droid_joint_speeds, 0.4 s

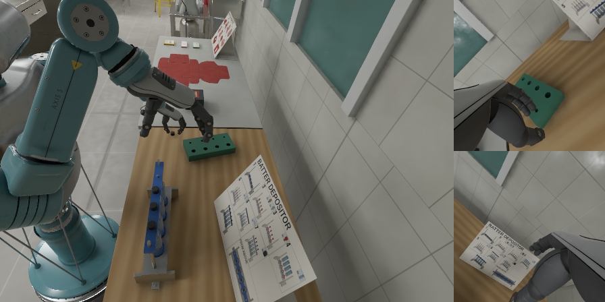R joints 120 32 -50 73 66 -114 32, 553 -249 543, 0 0 -100, 100 0 0, 96, tips 15 -12 123, 21 106 124, 4 106 125. L joints 95 62 -102 122 44 -64 74, 503 259 128, 0 0 -100, -100 -2 0, 34, tips 15 -22 125, 24 -71 125, 7 -71 125. Torso joints 265. Base. Camera 584 -625 856, 14 71 -69, 99 -10 11

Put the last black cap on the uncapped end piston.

[0.00, 0.00, 0.00, 0.00, 0.00, 0.00, 0.00, 0.00, 0.000, 0.000, 0.000, 0.000, 0.000, 0.000, 0.000, 0.000, 0.000, -0.29, 0.49, -0.09, -0.19, -0.18, 0.62, -0.32, 0.65, 0.000, 0.000, 0.000, 0.000, 0.000, 0.000, 0.000, 0.000, 0.000, 0.000, 0.000, 0.000, 0.000]
